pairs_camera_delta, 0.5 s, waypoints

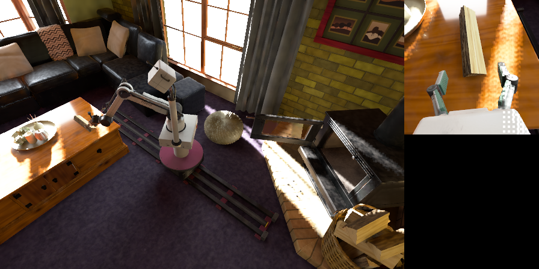R -1146 -107 2198, -60 13 79, 61 -56 56, 106. Base. Camera 1602, 1 -70 -71

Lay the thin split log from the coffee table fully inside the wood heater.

position x=+0 y=+21 z=+21 rotation rx=-0.1 ry=+0.0 rz=+0.0 | base forward=+0 left=+0 turn_left=+0.0
